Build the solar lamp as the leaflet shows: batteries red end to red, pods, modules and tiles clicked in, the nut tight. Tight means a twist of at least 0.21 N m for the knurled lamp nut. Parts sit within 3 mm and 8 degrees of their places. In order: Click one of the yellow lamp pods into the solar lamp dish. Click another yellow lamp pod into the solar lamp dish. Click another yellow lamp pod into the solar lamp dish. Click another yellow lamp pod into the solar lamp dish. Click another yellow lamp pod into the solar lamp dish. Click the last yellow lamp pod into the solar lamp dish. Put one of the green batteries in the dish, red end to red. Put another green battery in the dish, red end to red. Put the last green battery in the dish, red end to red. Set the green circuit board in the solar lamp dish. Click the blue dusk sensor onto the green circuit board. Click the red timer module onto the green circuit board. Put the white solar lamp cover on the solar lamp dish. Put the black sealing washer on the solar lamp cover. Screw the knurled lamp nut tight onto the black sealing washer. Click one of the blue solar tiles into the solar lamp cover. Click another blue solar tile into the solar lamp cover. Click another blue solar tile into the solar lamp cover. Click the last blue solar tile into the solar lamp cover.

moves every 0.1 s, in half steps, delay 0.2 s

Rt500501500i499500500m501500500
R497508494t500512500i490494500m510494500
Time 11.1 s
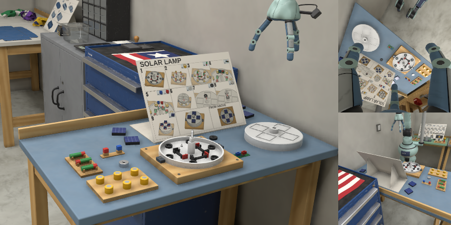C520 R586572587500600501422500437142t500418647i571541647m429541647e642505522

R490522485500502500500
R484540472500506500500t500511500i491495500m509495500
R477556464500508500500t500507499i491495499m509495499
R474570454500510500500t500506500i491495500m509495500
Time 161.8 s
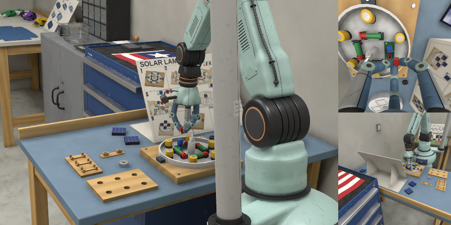C520 R520644603499600501494499600005t500490645i513510647m495502643e544518548

R409506489
R405508489502498501500
R402510490503498502500t499508495i491491494m506495496
R405514489t499510495i489490493m507494495
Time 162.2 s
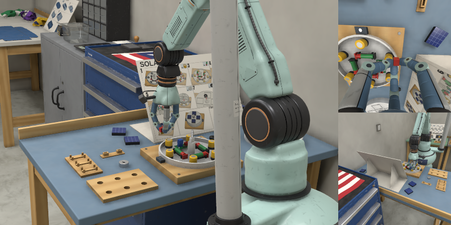C520 R501643600499600502493498600005t500490645i513510647m495501643e537520548

R407518488502500504500t499508495i491491494m505495496
R415524491t499510495i489491494m507494495
R428528493503498502500t499511494i488490493m508494494
R446532494t499511494
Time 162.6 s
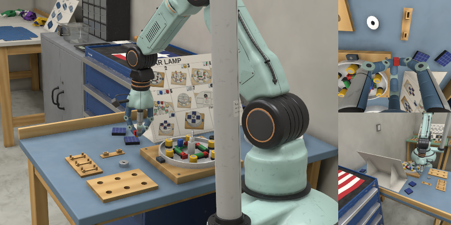C520 R480647598498600504492496600005t500490644i513510647m495501643e527526549

R464534495t499510495i490490494m506494495
R480530498t499507496i494492496m503496497
R491524499t499507496
R497512501t499508496
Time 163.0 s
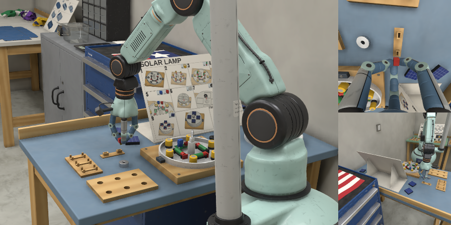C520 R469654597498600505492495600005t500490644i513510647m495501643e519533551

R500504500t499508496
hold
hold
R501504503497500510500
R501510505495500518500
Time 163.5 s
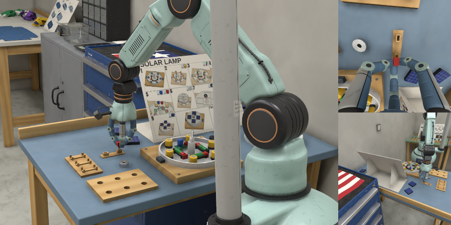C520 R469656597498600505491495599005t500489644i513510647m495501643e517535552

R505510507494500522500
R505508507495500520500
R503504506497500512500
hold
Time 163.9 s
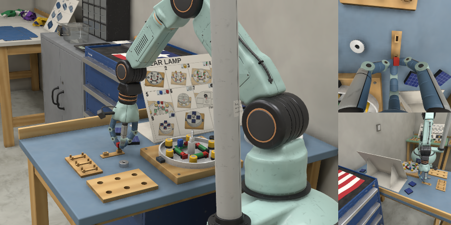C520 R469658598487599502492497600005t500489644i513510647m495501643e520534554

hold
hold
R500502500
R501504498
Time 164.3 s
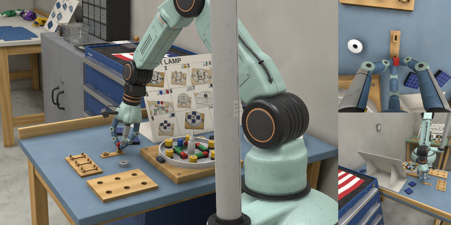C520 R469658599482598501492498600005t500489644i513510647m495501643e521534555

hold
R500504500
R500504500t499508496i494493497
R500506500
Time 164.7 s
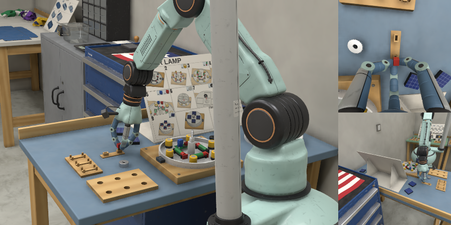C520 R469659599482598501492498600005t500489644i513510647m495501643e521534555

R500506500
R500504500
R500504500
R500504500
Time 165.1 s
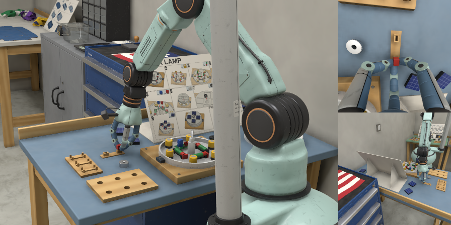C520 R469660599482598501492498600005t500490644i514510647m495501643e521535555

R500504500
R500504500
R500500500t499509495i491492495m505495497
Rt499510494i490492494m505495496
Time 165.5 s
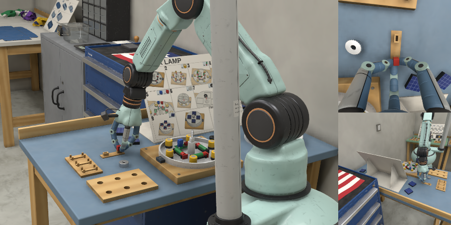C520 R469660598482598501492498600005t500490644i514510647m495501643e520535556

Rt499510494
Rt499510495
hold
hold
